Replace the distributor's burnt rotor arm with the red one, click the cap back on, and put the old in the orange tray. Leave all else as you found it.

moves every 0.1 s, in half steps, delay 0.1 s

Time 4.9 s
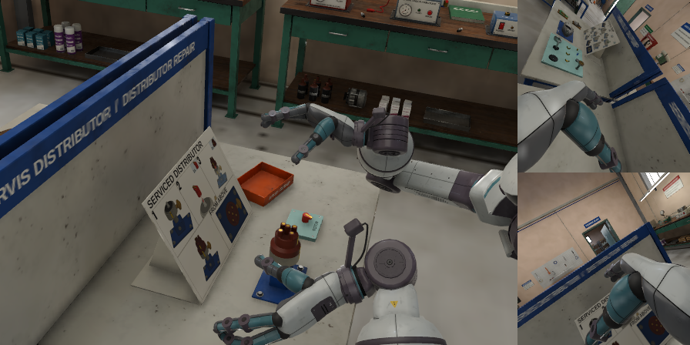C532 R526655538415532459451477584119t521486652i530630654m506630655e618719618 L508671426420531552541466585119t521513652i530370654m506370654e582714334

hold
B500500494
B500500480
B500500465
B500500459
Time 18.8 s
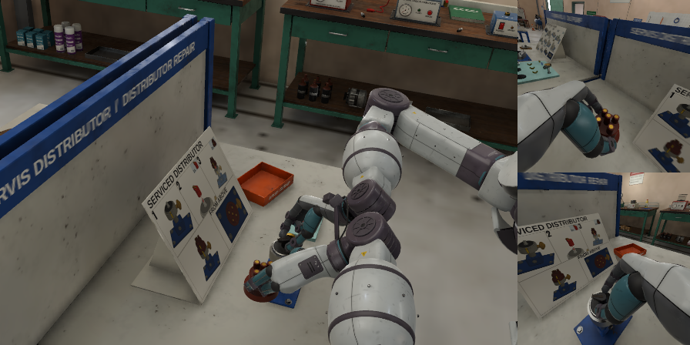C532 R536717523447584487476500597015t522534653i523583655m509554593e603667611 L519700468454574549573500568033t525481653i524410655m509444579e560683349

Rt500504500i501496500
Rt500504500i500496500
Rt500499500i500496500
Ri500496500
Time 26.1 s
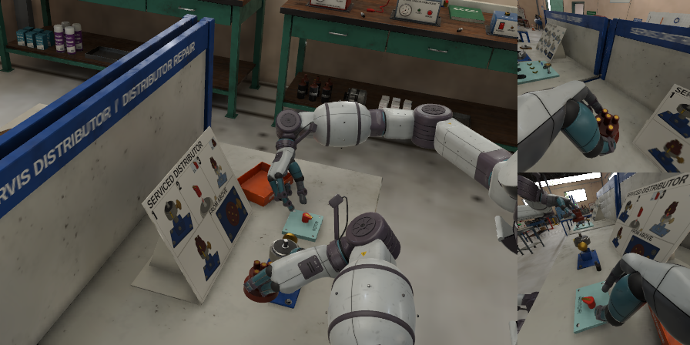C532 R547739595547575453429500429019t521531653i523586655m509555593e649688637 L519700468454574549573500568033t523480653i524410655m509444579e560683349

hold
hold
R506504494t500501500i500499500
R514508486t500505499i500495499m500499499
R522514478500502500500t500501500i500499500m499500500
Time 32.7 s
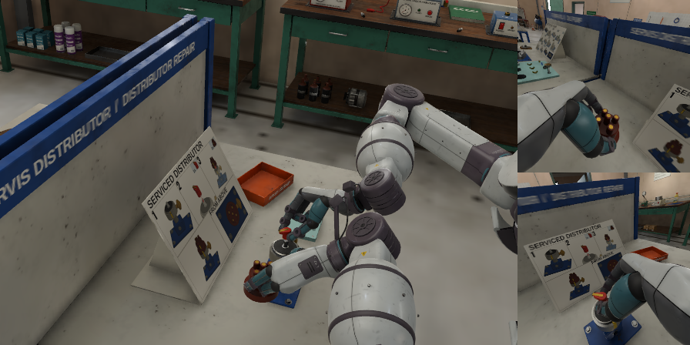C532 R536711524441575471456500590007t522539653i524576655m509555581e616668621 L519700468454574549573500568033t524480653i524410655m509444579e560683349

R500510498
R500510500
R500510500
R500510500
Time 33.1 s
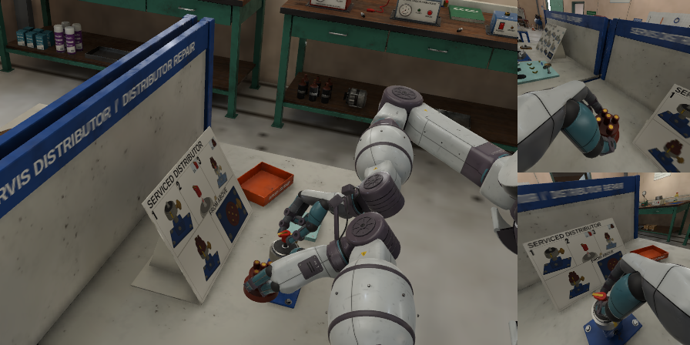C532 R535714523441575471456500590007t522539653i524576655m509555581e616669621 L519700468454574549573500568033t524480653i524410655m509444579e560683349

R500510500i501494498m500500501
R500506500
hold
Ri500495499
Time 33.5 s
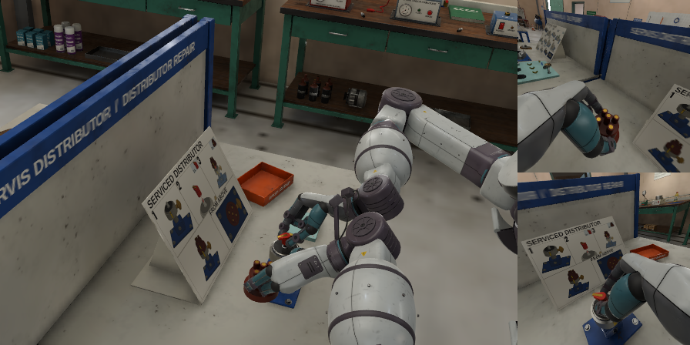C532 R536716523441575471456500590007t523539653i524575655m509555582e616670621 L519700468454574549573500568033t524480653i524410655m509444579e560683349

hold
hold
R500502500
R500506500
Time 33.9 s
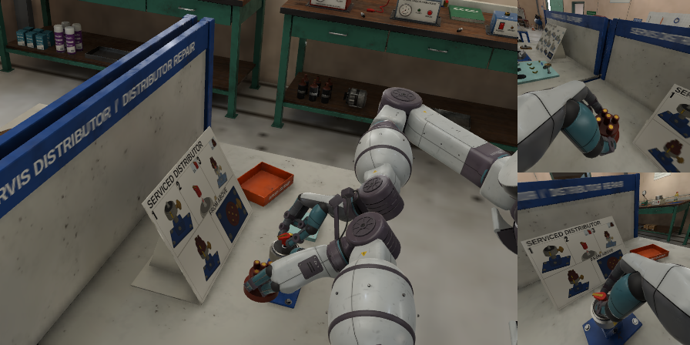C532 R536716523441575471456500590007t523539653i524575655m509555582e616670621 L519700468454574549573500568033t524480653i524410655m509444579e560683349

R500510500e498502498
R500514500e498502498
R500512500e500500500
R498508500t500504499i501496499e500504502
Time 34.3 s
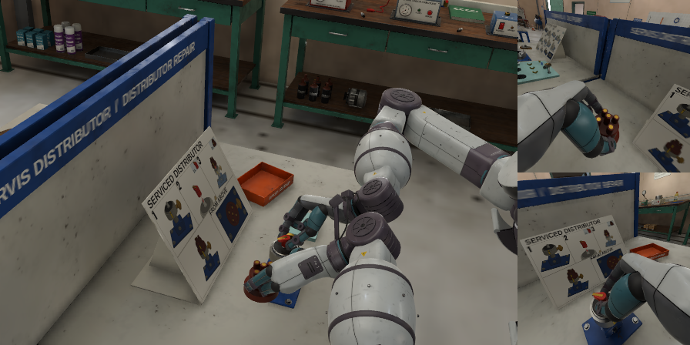C532 R536718523441575471456500590007t523539653i524575655m509555582e615671621 L519700468454574549573500568033t524480653i524410655m509444579e560683349

R500506500t500501500i500499500e498506498
Rt500499500i500501500e498504498
hold
Rt500499500i500501500
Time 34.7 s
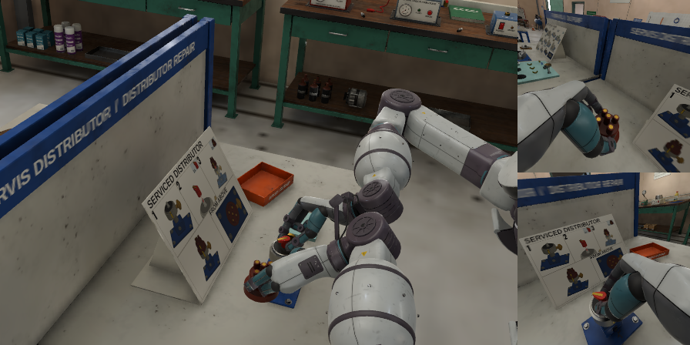C532 R536718523441575471456500590008t523538654i524576655m509555582e615671621 L519700468454574549573500568033t524480653i524410655m509444579e560683349

Rt500499500i500501500
Rt499496500i499503500
Rt499492500i499507500m500500503
Rt498492500m500498505
Rt498493500m500500504
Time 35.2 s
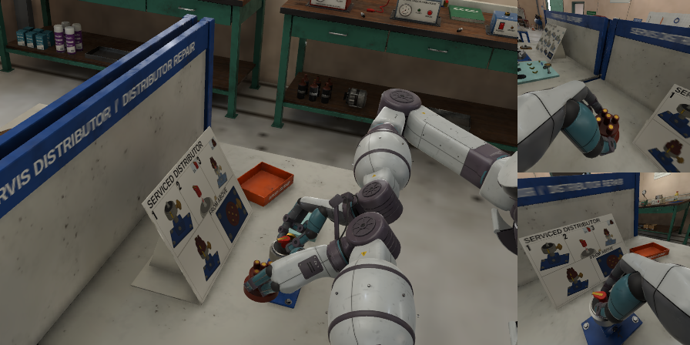C532 R536719523441575471456500590013t523534653i523580655m509555583e615672621 L519700468454574549573500568033t524480653i524410655m509444579e560683349

Rt498496500m500500503
Rt497497500m500500503
Rt497498500i500499500m500500503
Rt497499500i500499499m500500503
Rm500500503
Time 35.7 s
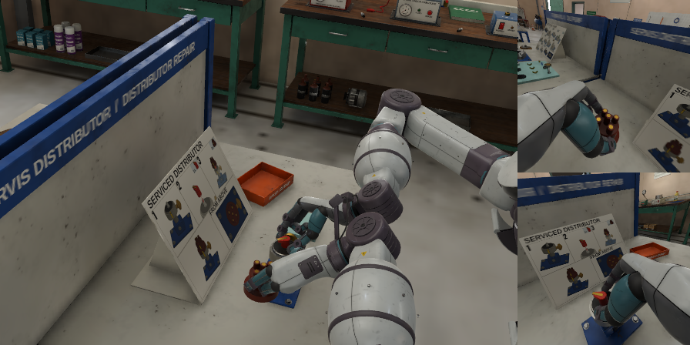C532 R536718523441575471456500590019t522529653i523583655m509554590e615672621 L519700468454574549573500568033t524480653i524410655m509444579e560683349

Rt497500500
Rm499500502
Rt497498500i500502500 L500498502
R502494502m500500501 L502498510500502500500
R504484506500498500500t497498500 L506498524500504500500
R506468514500490500500t500501500 L513496546500506500500
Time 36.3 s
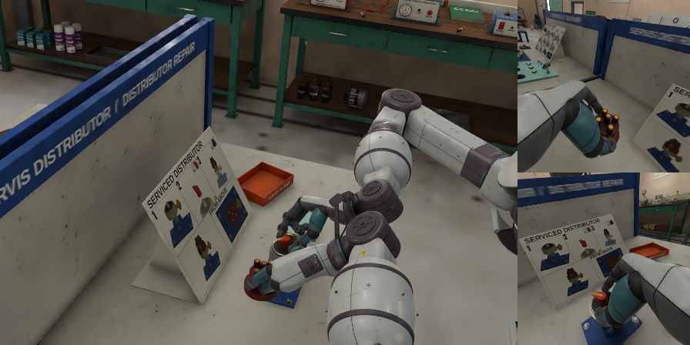C532 R536718523441575471456500590021t520528653i523585655m509554593e616671621 L519700470455574550574500568033t524480653i524410655m509444579e559683350

R508460526500482500500t502503500e565480539 L521492568500508500500e459496561
R507464546500474500500e599486555 L525490586500510500500e453492577
R503478560498466500500e627502564 L527488594500512500500e453490587
R499500570498464500500e637518562 L527490596500512500500e455494591
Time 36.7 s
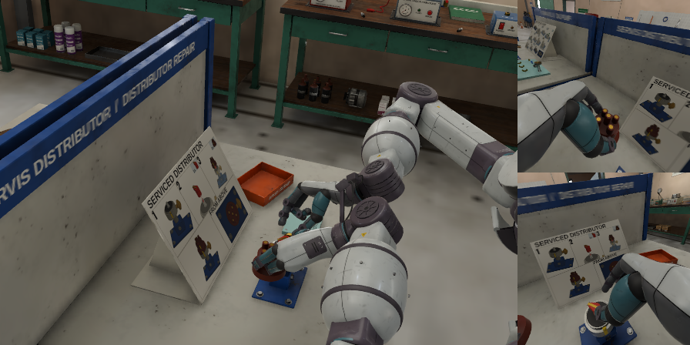C532 R537711530447576463443500582019t521530653i523585655m509554593e628668629 L524699486458574553578500563033t524480653i524410655m509444579e551683362

R495516576498464502500e633526550 L527490596500512500500e459494593
R491528576498464502500e623528540 L527494594500514500500e465498589
R491532572498462502500e608524528 L525498592500514500500e471498586
R493538570498462502500 L523510582500512500500e477504574
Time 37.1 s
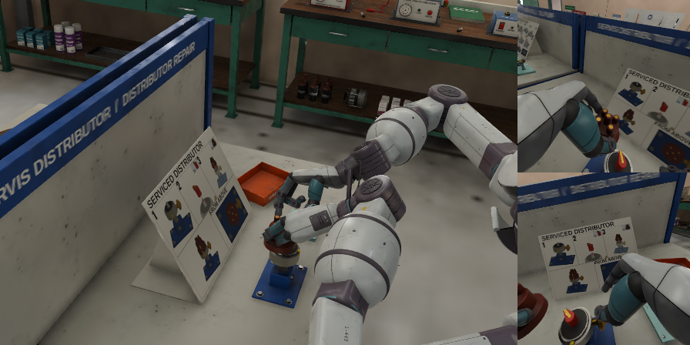C532 R536715545459576449423501563019t521531653i523585655m509554593e655672639 L530697507464574556584500555033t524480653i524410655m509444579e542682383

R491542568498464502500 L519522568502510500500e485510560
R491548562498464500500 L513536546502508500500t502464491e493518538
R491552556498464500500 L508542526500506500500
R491554546498466502500 L502540508500504500500
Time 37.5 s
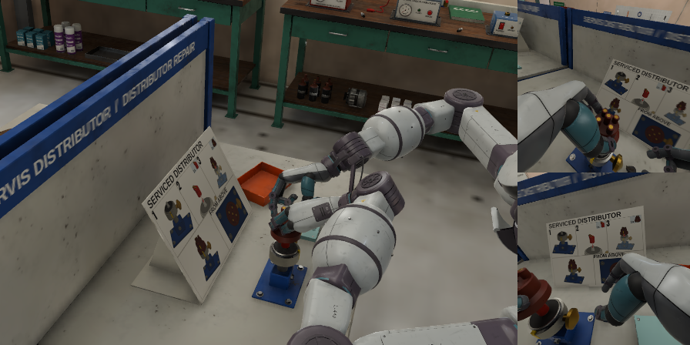C532 R535724558475575439408501540019t521531653i523585655m509554593e670676642 L534703520467574558587500549033t524480653i524410655m509444579e538683396

R491558536498468502500 L500534502
R492558526498470502500 L500526500
R492558514498472500500 L500518500
R494544506500480500500 L500508498
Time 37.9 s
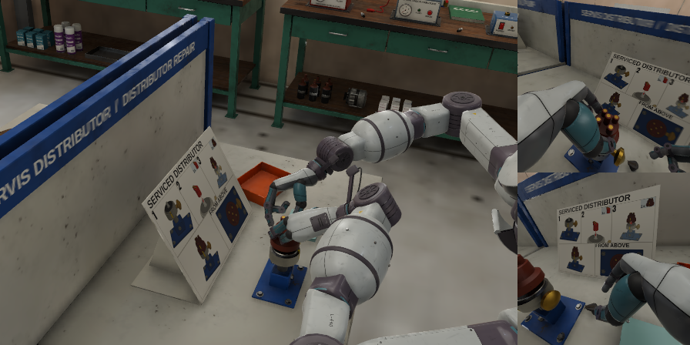C532 R534737565489574434401500517019t521531653i523585655m509554593e670678642 L534710521468574559588500548033t524480653i524410655m509444579e539689397

R498528500500488500500
R500512500500494502500
hold
R500500500
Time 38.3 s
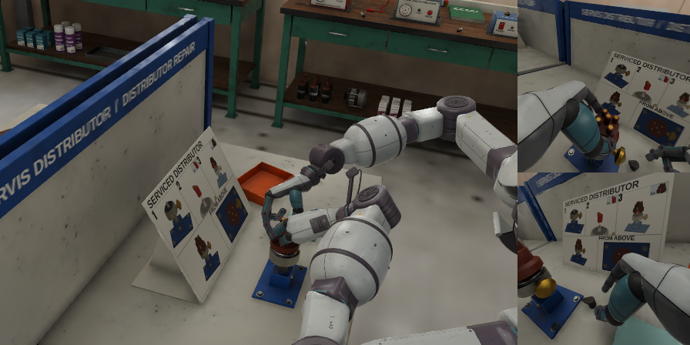C532 R534742565494574433400500508019t521531653i523585655m509554593e667682642 L534710521468574559588500548033t524480653i524410655m509444579e539689396

hold
hold
L500502500e500496500
L502506500e500498500
L502512500e500504498
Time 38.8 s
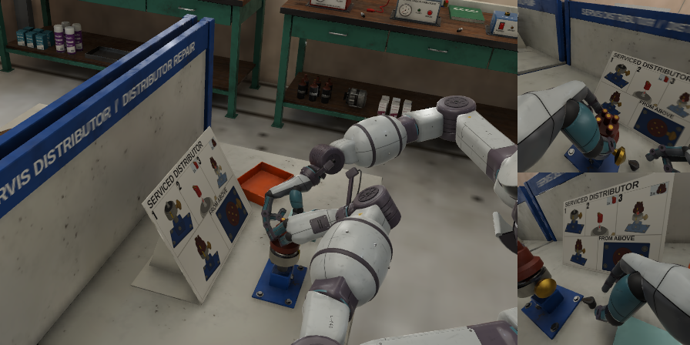C532 R534742565494574433400500508019t521531653i523585655m509554593e667682642 L534711521468574559588500548033t524480653i524410655m509444579e539689396

L502516500e500508498
L502518500e500510496
L500518500e502510500
L500518500e502510500
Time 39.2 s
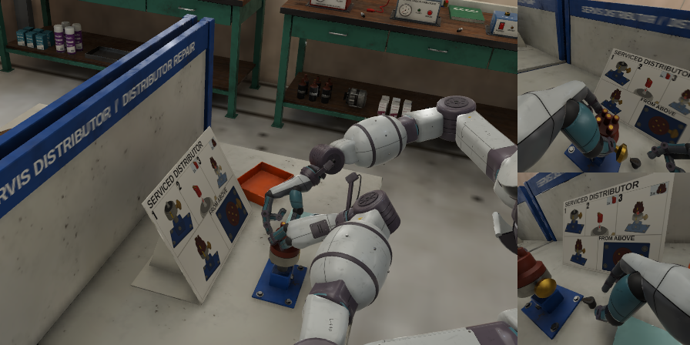C532 R534742565494574433400500508019t521531653i523585655m509554593e667682642 L534714521468574559588500548033t523480653i524410655m509444579e539690396

L500524500e502514500
L498524500e502514500
L498524502t500464492e500508500
L498520502
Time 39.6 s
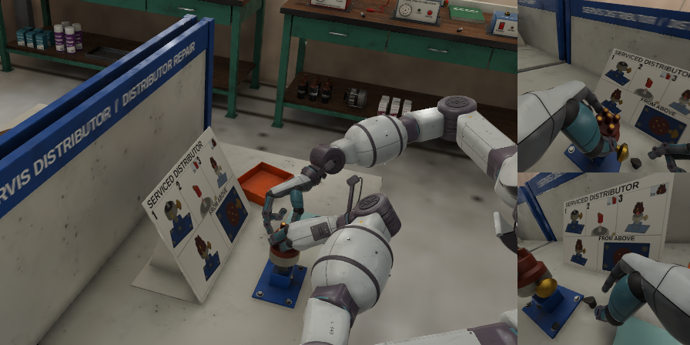C532 R534742565494574433400500508019t521531653i523585655m509554593e667682642 L535715520467573560588500548033t526480653i525410655m509444579e539692396

L498516504
L498508504
L498500502
L498496502
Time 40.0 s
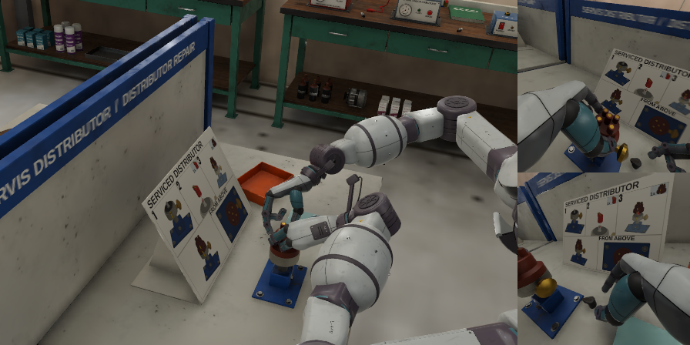C532 R534742565494574433400500508019t521531653i523585655m509554593e667682642 L534714521468574559588500548033t524480653i525410655m509444579e539691396

L500494502
L500494500
L500494500
hold
hold
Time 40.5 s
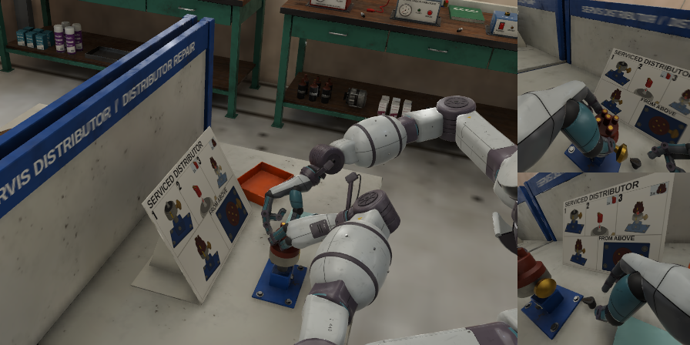C532 R534742565494574433400500508019t521531653i523585655m509554593e667682642 L534714521468574559588500548033t522480653i523410655m509444579e539691396

hold
R500504492e490492498 L500496500t502481497i502518496
R498510482t500504499i500497499m500500499 L500498500t501500500i500501500
R496516474500498498500t500501500i499500500m499500500 L500500498t500501500i500499500
R496524468t500501500i500499500
R496524472t501505499i501496499m500500498 L500502500t501500500i501500500
